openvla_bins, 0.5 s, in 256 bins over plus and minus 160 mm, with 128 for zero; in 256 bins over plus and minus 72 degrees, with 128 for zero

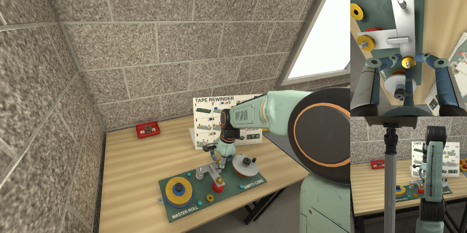R 211 212 644, 0 81 58, 27 -56 78, 35, tips 0 -25 146, 22 13 147, -22 13 146. Base. Camera 619, 0 -81 -58

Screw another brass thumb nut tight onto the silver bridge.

128 128 128 127 43 68 62 128 128 128 128 128 128 128 128 128 128 128 128
